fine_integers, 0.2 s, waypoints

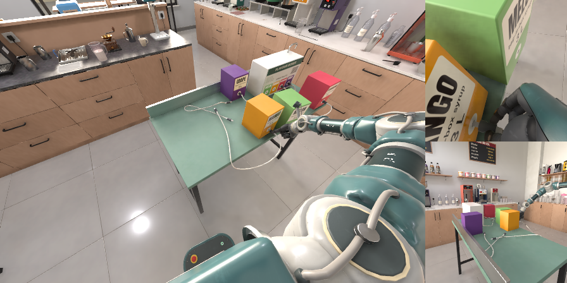R 478 -586 56, 48 51 -71, 15 -85 -51, 3, tips 16 34 124, 16 58 126, 7 45 62, -10 43 56, -22 42 51. Base. Camera 121 -37 686, 56 -24 -80, -40 -92 0
47752,-58641,5633,-24803,-15,-7037,264,1554,3393,12440,1636,5804,12552,658,4509,6207,-1040,4291,5568,-2189,4163,5079,0,0,0

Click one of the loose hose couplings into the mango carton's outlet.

48043,-58517,5652,-24805,-5,-7036,0,1847,4696,12029,1816,4548,12100,654,4517,6208,-1061,4324,5545,-2115,4080,5134,-4,-2,-3
